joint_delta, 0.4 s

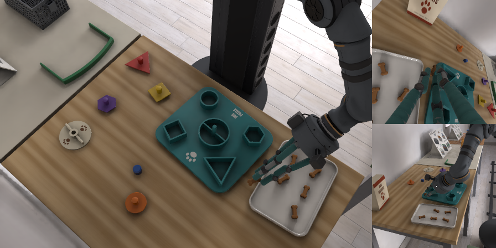R joints -46 -24 80 60 -77 74 -155, 528 450 91, 66 -33 -67, 59 -33 74, 19. Torso joints 850. Camera 894 525 996, -35 -31 -88, -63 78 -2

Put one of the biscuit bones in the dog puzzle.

R482578502411601562451481
